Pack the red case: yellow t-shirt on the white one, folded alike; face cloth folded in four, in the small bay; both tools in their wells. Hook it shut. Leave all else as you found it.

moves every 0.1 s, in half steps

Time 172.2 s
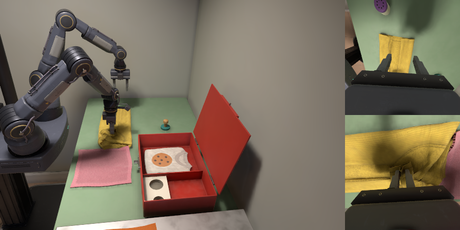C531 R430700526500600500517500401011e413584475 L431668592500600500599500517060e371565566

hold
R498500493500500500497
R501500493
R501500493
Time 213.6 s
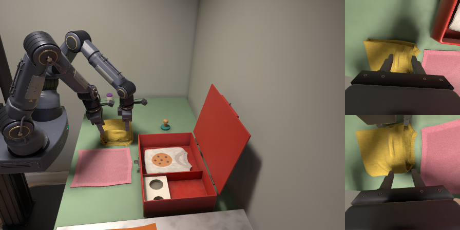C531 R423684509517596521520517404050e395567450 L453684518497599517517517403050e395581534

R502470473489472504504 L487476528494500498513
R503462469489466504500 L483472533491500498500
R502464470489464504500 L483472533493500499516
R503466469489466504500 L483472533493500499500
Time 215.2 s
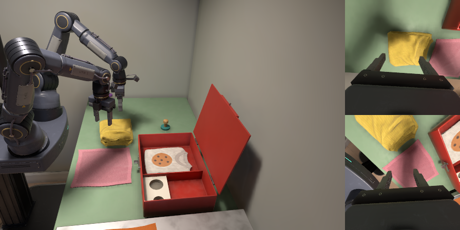C531 R431661489500600500594500465060e392567430 L440666540501600500517500401094e376566559

R520496504498464499500 L482496506500500500504
R520496504500464500500 L482496506
R522496505500464500500 L484496507
R520498507500464500500 L484498507
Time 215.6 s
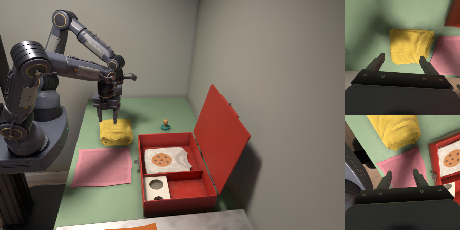C531 R436660490500600500600500492060e396570431 L437665542501600500517500401098e373564561

R519498506500464500500 L484498507500500500504
R520496504500464500500 L482496506
R520496504501464498500 L482496506
R520496504501462498500e522516495 L482496506
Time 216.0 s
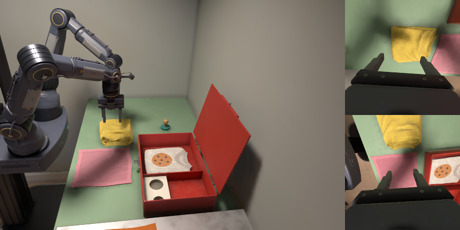C531 R441660491500600500598500519060e400572431 L433665543501600500517500401102e370563562

R520496504500462500500 L484496507500500500504
R522498505500464500500 L484496507
R520498507498464499500 L484498507
R519496506500464500500 L484496507
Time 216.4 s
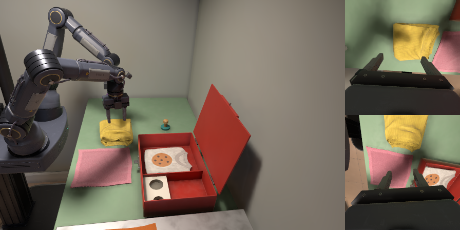C531 R445660492500600500589500546060e404575431 L430665545501600500517500401106e367562563

R522496505501462498500 L484496507500500500504
R520496504500462500500 L482496506
R519496506500466500500 L482496506
R510498503500480500500
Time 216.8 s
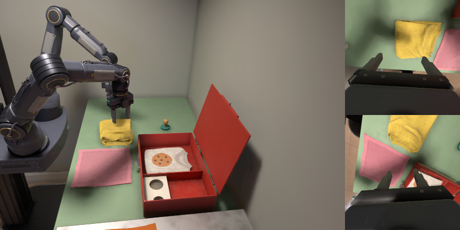C531 R450659493500600500573500568060e408578431 L427664546501600500517500401110e364562565

R503500500
L497500500
hold
R497498500
hold
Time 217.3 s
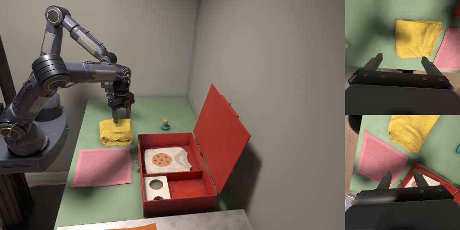C531 R451659493500600500571500570060e409579431 L426664546501600500517500401110e363562565

hold
R497496500
hold
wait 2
R503506505501486498503 L492504488502500501497
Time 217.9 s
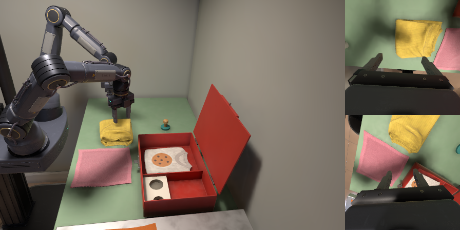C531 R451659493500600500571500570060e408578431 L426664546501600500517500401110e363562565

R509514511503474500500 L488512477503500500494
R511518512504470501500 L488514471504500498500
R511518512504468501500 L486514470503500497496
R511516512504468501500 L483514470503500497500
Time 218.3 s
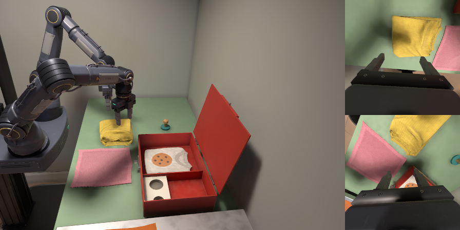C531 R453662496499600503555498584063e412582431 L424667541501600502517502401100e364561562

R511514515504470501504 L485514471504500498497
R510516513504470498500 L485514471504500498500
R511516512504470498500 L485514471503500497497
R511516512504470501500 L485514471503500497500
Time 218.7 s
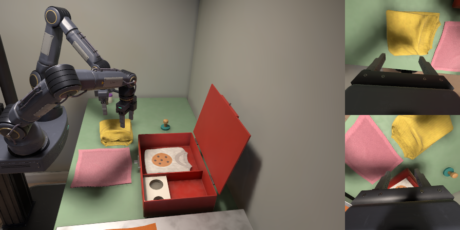C531 R456666499498600505534496594067e417586432 L421670534503600505517504402094e365561558

R512514513504470501503 L486514473504500498496
R512516513504468501500 L486514470
R510516513503470500500e523530501 L486514470503500500497
R500524516503476500500 L493520468504500498500
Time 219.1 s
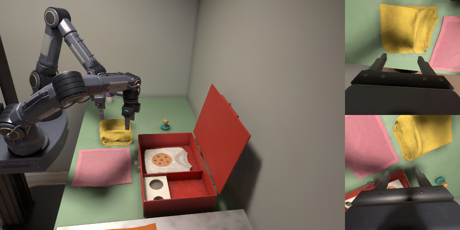C531 R459669501496600507514494599070e422592433 L419673529504600507517506402087e367562553

R492532519504484501503 L504526464504500498497
R487536521506486500500 L510530464503498500500
R489536519506486500500 L510530464504498501497
R487536518504488501500 L509528465506500500500
